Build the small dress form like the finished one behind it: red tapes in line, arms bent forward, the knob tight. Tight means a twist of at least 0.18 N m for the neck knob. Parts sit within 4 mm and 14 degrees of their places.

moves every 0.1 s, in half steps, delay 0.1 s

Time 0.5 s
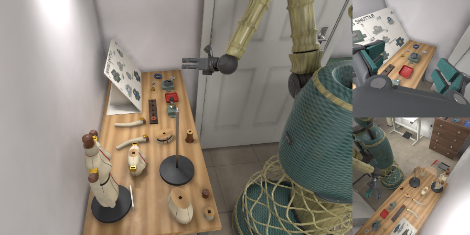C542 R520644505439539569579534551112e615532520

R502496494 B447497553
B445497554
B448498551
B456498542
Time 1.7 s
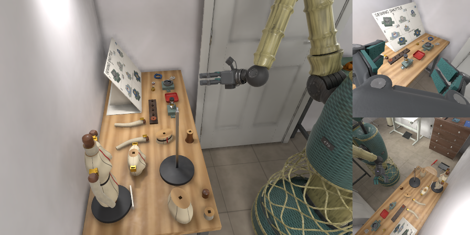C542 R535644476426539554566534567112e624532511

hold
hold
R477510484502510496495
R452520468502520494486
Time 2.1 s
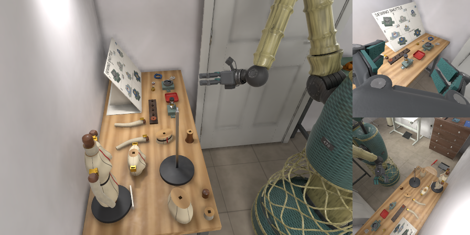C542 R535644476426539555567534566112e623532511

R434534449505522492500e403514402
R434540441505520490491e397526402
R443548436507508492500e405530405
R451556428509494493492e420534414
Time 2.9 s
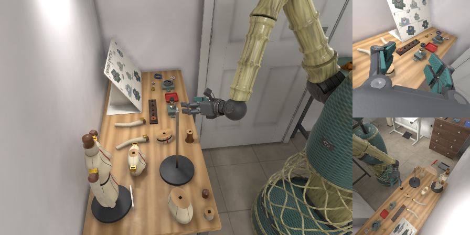C542 R515665449432542560571517568078e590542475

R510564453502472476500e470522494
R509572463500478474497e466528501
R504564476498486474500e469528508
R501548488498494480500e475522512
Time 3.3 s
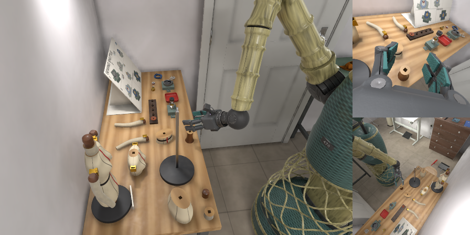C542 R517679440431553549559504580070e583547472

R500524496499498488500
hold
hold
R502498500
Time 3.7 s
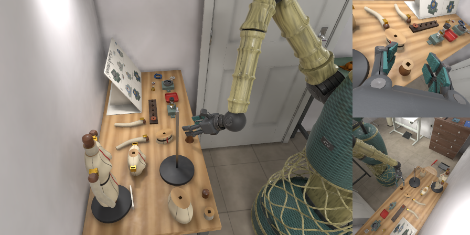C542 R517684439434559547558500581070e580550473

hold
hold
R496518504498502500500
R489538507
R489548507500502500500e465532487
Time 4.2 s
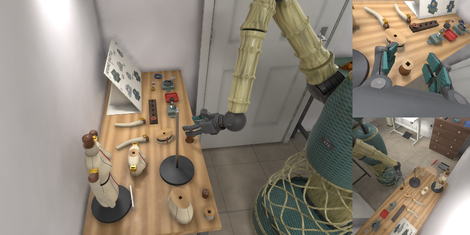C542 R517685439435559547559500581070e579551473

R494546504e467532487
R498536500e473528488
R500528500
R500518500
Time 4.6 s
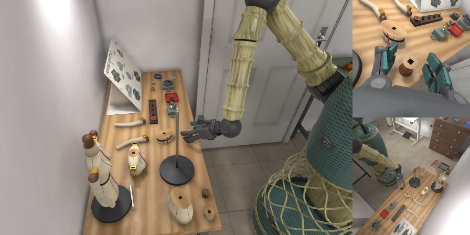C542 R515695440435559548559500580070e572557470

hold
hold
R502498500500500500460
R502498500500500500460
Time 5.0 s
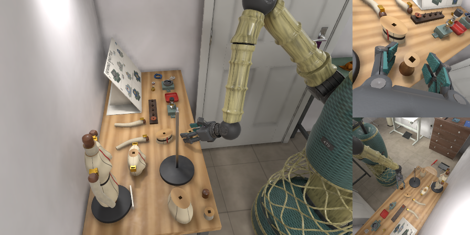C542 R515697440435559548559500580070e571559469

R500500500500500500460
R500500498500500500468
hold
hold
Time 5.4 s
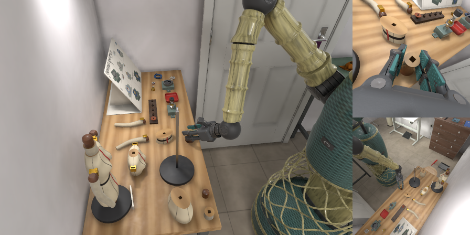C542 R515697440435559548559500580033e571558469

hold
hold
R500470496500502502500
R501440488500504502500e535464513
R504420472500508500500e544458507
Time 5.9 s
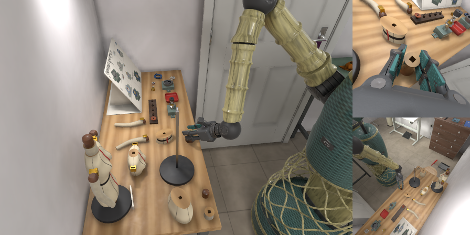C542 R515695440435559548560500580033e572557469

R505414458500512500500e545458489
R504414448500516500500e542460475
R504414444500516500500e538466471
R506414444500516500500e536470473
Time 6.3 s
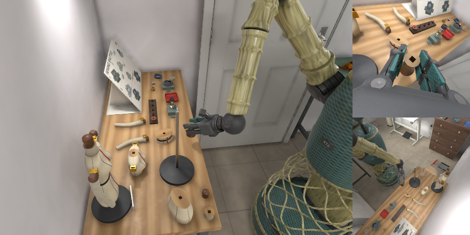C542 R516675430440559554567501574033e583546466

R504414446500516500500e534474476
R504412448500514500500e534476478
R504410448502512500500e532476478
R504410450502508500500e531478482
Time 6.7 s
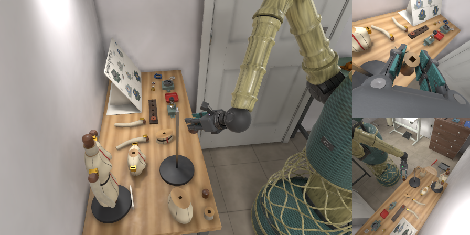C542 R517659420446559560574501567033e589542463

R504410452502506500500e533478484
R501408458500506500500e533478486
R501406460e533480490
R499406462500504502500e531482490
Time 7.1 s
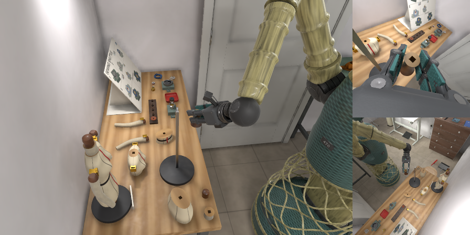C542 R518639410449559563578500563033e596537460

R499410464500506502500e527486488
R498426472e521488488
R500446480500502500500e515492489
R499472490e507496492
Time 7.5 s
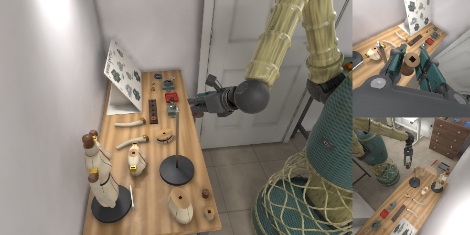C542 R518621402451559564580501560033e602534458

Re500500496
R500500500
hold
hold
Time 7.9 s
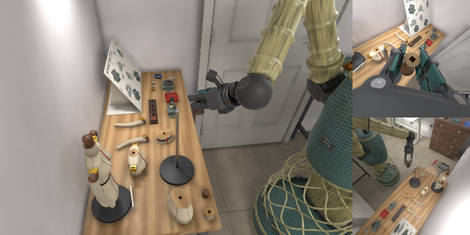C542 R518617401451559564580500560033e603533457

hold
R496484500
R492454497
R480436495502500500500
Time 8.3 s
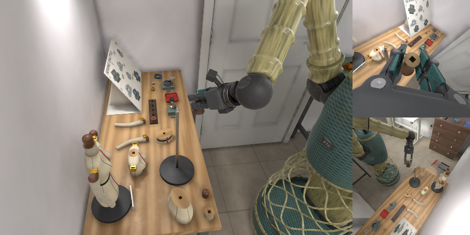C542 R517616401451559564580500560033e603533458

R459440489
R437464483
R427490480
R439508481
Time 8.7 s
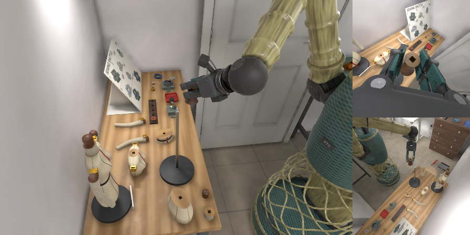C542 R509605398452559565580500560033e603533455

R463518487
R482522495
R494524498
R500526498
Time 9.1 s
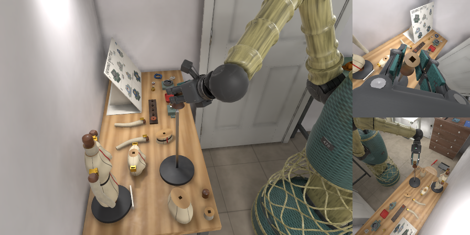C542 R500608396451559565580500560033e598537450

R500530498
R500542500
R500560500
R500576500
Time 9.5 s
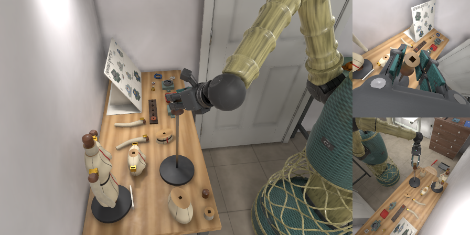C542 R500616395451559564580500561033e595539447

R502586500
R500590500
R500592500498500498500
R500590498
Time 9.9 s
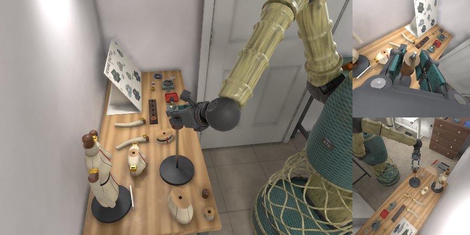C542 R500635395451558565580500560033e590544442

R502590498
R502590498
R500590500
R500590500500500500500
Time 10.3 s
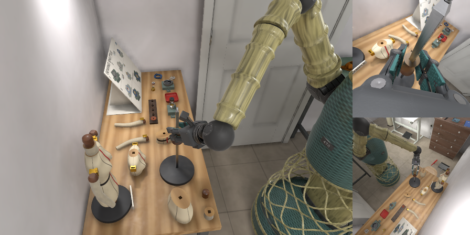C542 R500652395451559564580500560033e586548437

R502588500
R502588498
R500588498
R500588500
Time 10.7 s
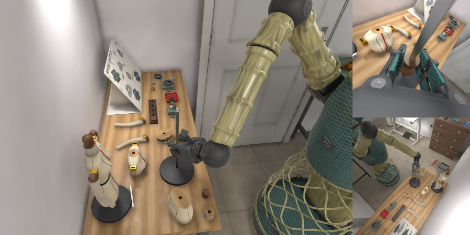C542 R500671395452559565580500560033e580556430

R502582500
R502566498
R500544498
R500524500
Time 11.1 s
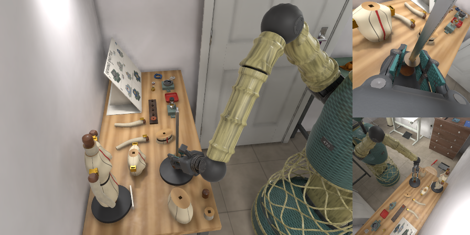C542 R500689395452559565580500560033e575565422

R502508500
hold
hold
R500500500500500500500
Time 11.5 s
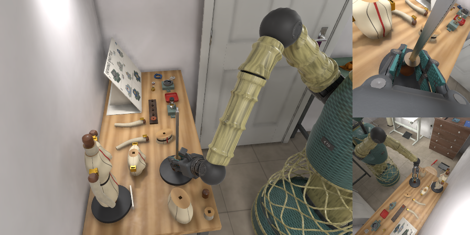C542 R500692395451559565580500560033e574566421

hold
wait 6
R500500500500500500525
hold
R502502500
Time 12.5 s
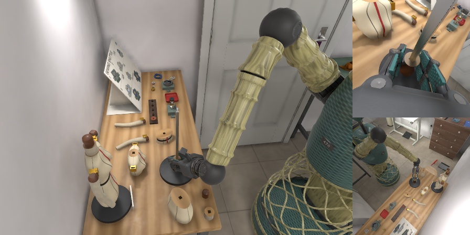C542 R500692395451559565580500560045e574566421

hold
hold
R500498500
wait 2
R502496496
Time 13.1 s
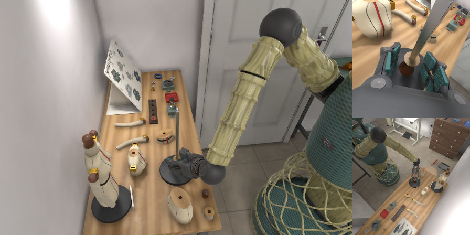C542 R500692395451559565580500560058e574566421

R513482481
R525464462502502500513
R532444444506504504500e532482468
R533434436508506507524e539484459
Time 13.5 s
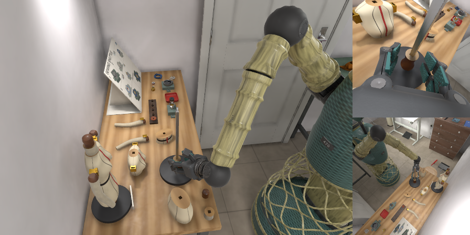C542 R503686390452558566580500559065e577564419

R524432428505498510500e543482459
R512438421501488512514e538482469
R504450414497478512500e512490497
R496464413495472510512e501494508
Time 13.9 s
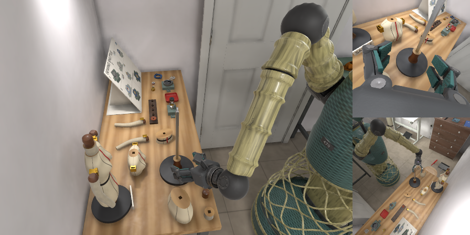C542 R508673374444552565577505563094e586560411

R492484421494468504500e504496500
R494498425496466500508e504498494
R493514437501466492500
R488528451503468486503
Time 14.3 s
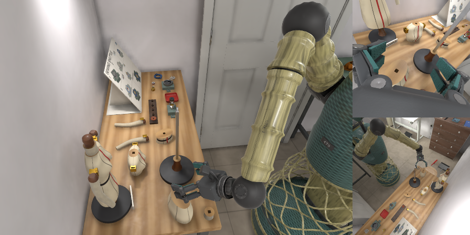C542 R507670357430553548561508579110e586560411

R486532467503476486500
R492524477503484488500
R497514490503490492500
R500506498
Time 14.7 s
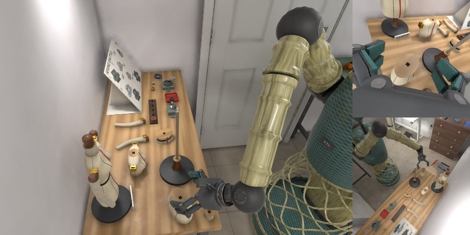C542 R505675350429559539548500588112e583563411

hold
hold
R498524502e490514495
R494550504e481528487
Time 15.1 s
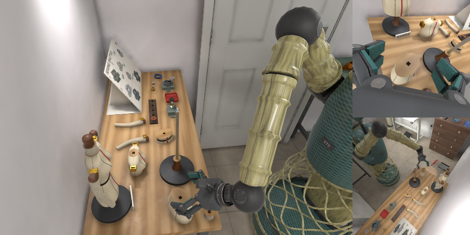C542 R505676350429559538547500588112e583563412

R492572503e478540478
R494578504500500502500e478544476
R496572504e477544480
R498560504e468542496
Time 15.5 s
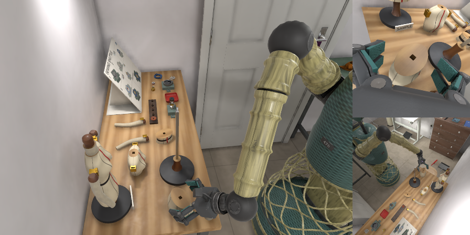C542 R504691351429559538547500588112e578571408

R500548502e459542511
R500536502e469532510
R500518502
R500504498
